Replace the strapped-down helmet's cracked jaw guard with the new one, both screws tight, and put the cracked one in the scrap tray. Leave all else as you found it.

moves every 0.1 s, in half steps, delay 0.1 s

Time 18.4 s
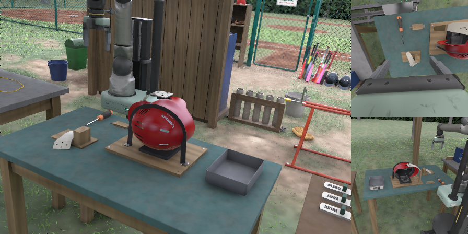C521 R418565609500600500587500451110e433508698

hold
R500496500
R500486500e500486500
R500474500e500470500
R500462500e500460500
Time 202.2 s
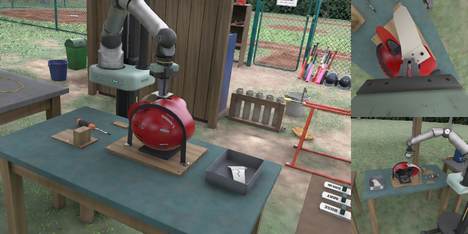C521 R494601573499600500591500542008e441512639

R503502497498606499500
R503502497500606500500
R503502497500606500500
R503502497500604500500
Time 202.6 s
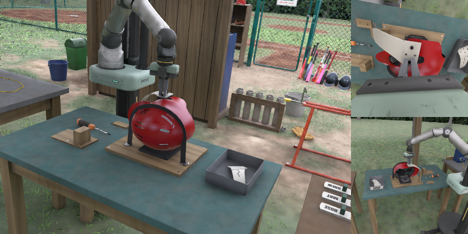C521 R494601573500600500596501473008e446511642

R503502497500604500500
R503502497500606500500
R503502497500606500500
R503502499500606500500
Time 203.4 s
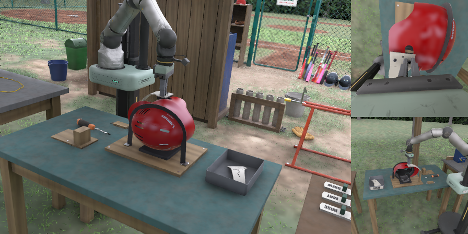C521 R494601573500600500461500408008e457510648

R503496499500598500500
R502496501500560500500
R502496501500522500500
hold
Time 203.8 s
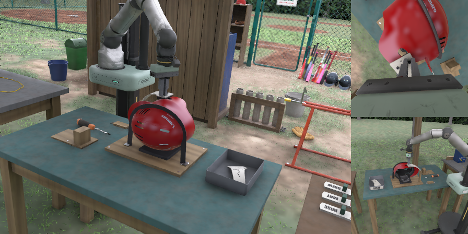C521 R494601573500600500418500443008e460511650

hold
hold
R500500500500500500500
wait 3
R502498501500454500510
R502496501501408498507
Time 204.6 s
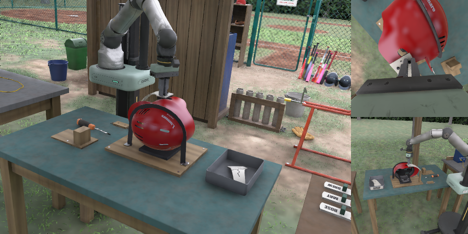C521 R494601573499600500419500441008e461511650

R502498501501394498500
R500500500498394499500
R500500500498394499500
R500498500500394500500
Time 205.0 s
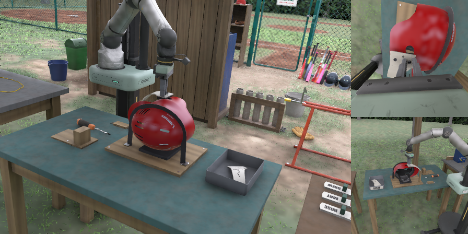C521 R495601573500600500486500401015e456510648

R500500500500394500500
R500502500500394500500
R500500500500394500500
R500500500500394500500
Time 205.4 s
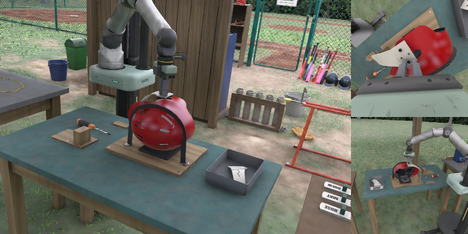C521 R495601573500600500562500422015e451510645

R500500500500394500500
R500500500500394500500
R500500500500394500500
R500500500500394500500
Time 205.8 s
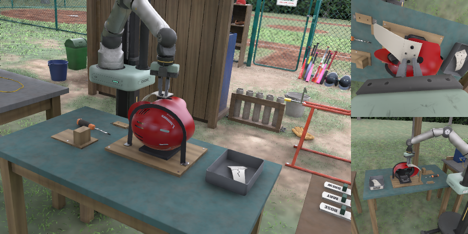C521 R495601573500600500600500491015e446511642

R500502500500394500500
R500502500500394500500
R500500500500394500500
R500498500500394500500
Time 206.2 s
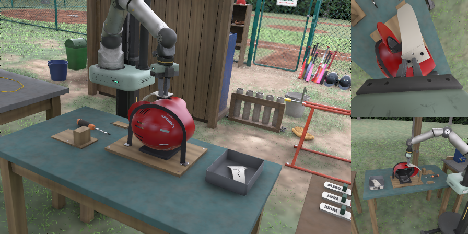C521 R495601573500600500575500566015e441512639

R498500499500394500500
R498502499500394500500
R500500500498394499500e474514483
R502500501498394499500
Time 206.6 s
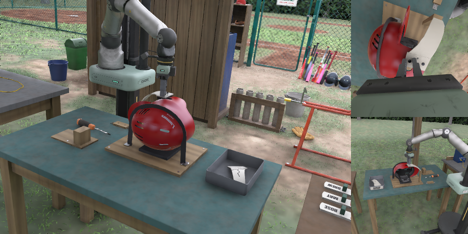C521 R494601573500600500504500600015e436515636

R500500500500394500500
R500500500500394500500
R500500500500394500500
R498502499500394500500
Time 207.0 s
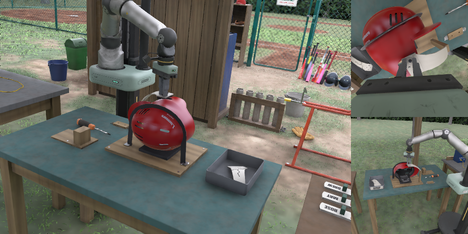C521 R495601573500600500431500572015e432518633

R500500500498394499500
R500500500498394499500
R500500500500394500500
R498500499500394500500
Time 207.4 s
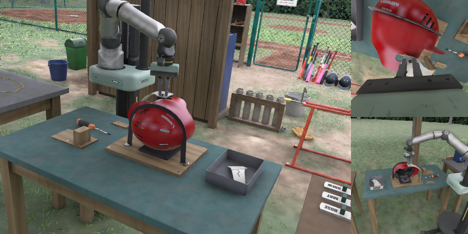C521 R495601573500600500400500499015e428521630

R500500500500394500500e483522484
R500500500500408500493
R501502498500484500500
R502502501500564500497
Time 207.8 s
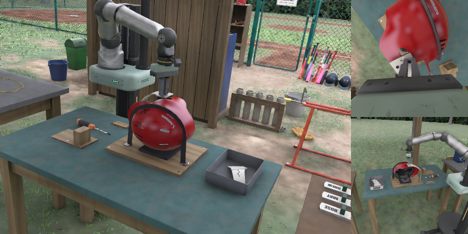C521 R494601573500600500422500437008e424525627

R502502501500600500500
R502502501500606500500
R502502501500606500500
R502502501500606500500
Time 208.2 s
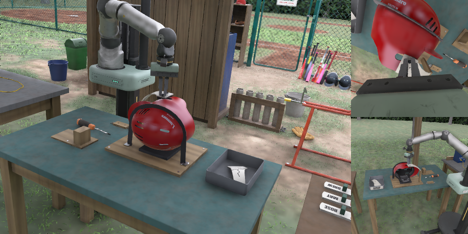C521 R494601573500600500400500505008e427522630

R504502502500606500500e515488510
R504502502500606500500
R504502502501606498500
R504502500500606500500
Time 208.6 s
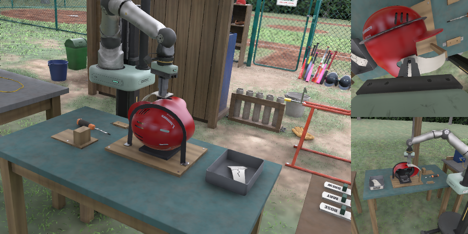C521 R494601573500600500434500575008e430518632

R506502500500606500500
R506502500501606498500
R507502499501606498500
R507502499500606500500
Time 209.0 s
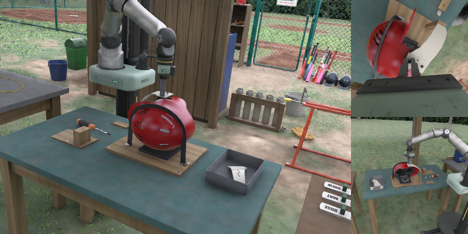C521 R494601573500600500509500600008e435515635

R505502498498606499500
R505502498498606499500
R505502498499606497500
R505502498499606497500
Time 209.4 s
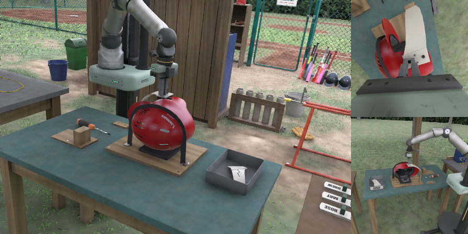C521 R494601573499600500578500562008e440513639

R506502496500606500500
R505502498500606500500
R503502497498606499500
R503502497498606499500e517496511
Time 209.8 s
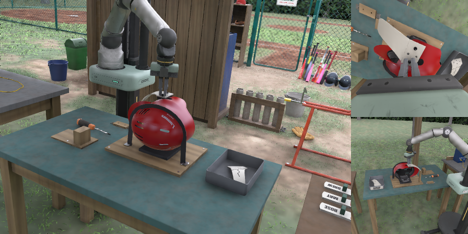C521 R494601573499600501599501487008e445511642

R503502497498606499500
R503502497498606499500
R503502497500608500500
R503502497500608500500
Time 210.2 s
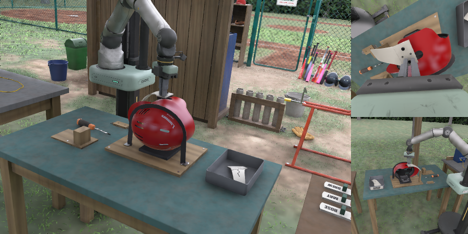C521 R494601573499600500559501419008e450510645

R501502498498606499500
R501502498498606499500
R501502498500606500500
R503502499500606500500
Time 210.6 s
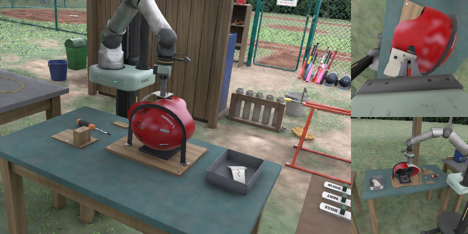C521 R494601573500600500482500402008e455510647

R503502499500606500500
R502502501500598500500
R502502501500560500500
R502502501500520500500
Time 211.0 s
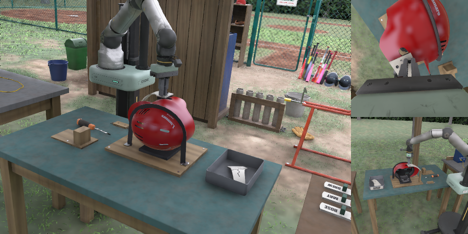C521 R494601573500600500420500440008e460511650

hold
hold
R502502501500454500507
R502502501500410500500
